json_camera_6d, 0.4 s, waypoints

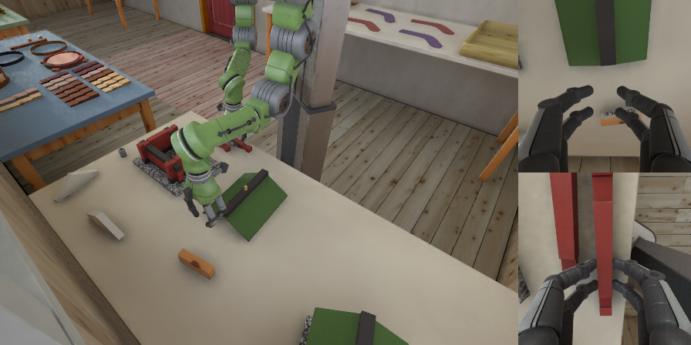R -96 -133 1191, 0 72 70, 64 -53 55, 17, tips 18 -16 147, 18 17 146, -18 17 147, -18 -16 146. L -144 116 805, 0 72 70, 75 46 -47, 33, tips 19 25 146, 18 -24 147, -18 -25 147, -18 25 146. Base. Camera 756, 0 -72 -70
{"right": {"position": [-0.096, -0.133, 1.191], "rotation": [-0.768, -0.449, 0.457, 0.640, -0.534, 0.552], "gripper": 0.017, "thumb": [0.018, -0.016, 0.147], "index": [0.018, 0.017, 0.146], "middle": [-0.018, 0.017, 0.147], "ring": [-0.018, -0.016, 0.146]}, "left": {"position": [-0.144, 0.116, 0.805], "rotation": [0.661, -0.521, 0.539, 0.750, 0.463, -0.472], "gripper": 0.033, "thumb": [0.019, 0.025, 0.146], "index": [0.018, -0.024, 0.147], "middle": [-0.018, -0.025, 0.147], "ring": [-0.018, 0.025, 0.146]}, "base": [0.000, 0.000, 0.000]}

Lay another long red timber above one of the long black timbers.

{"right": {"position": [-0.109, -0.157, 1.154], "rotation": [-0.768, -0.450, 0.456, 0.641, -0.536, 0.550], "gripper": 0.002, "thumb": [0.019, -0.004, 0.141], "index": [0.018, -0.001, 0.139], "middle": [-0.018, -0.002, 0.139], "ring": [-0.018, 0.001, 0.139]}, "left": {"position": [-0.145, 0.116, 0.805], "rotation": [0.661, -0.521, 0.540, 0.750, 0.463, -0.473], "gripper": 0.033, "thumb": [0.019, 0.025, 0.146], "index": [0.018, -0.024, 0.147], "middle": [-0.018, -0.025, 0.146], "ring": [-0.018, 0.024, 0.146]}, "base": [-0.001, 0.000, 0.000]}
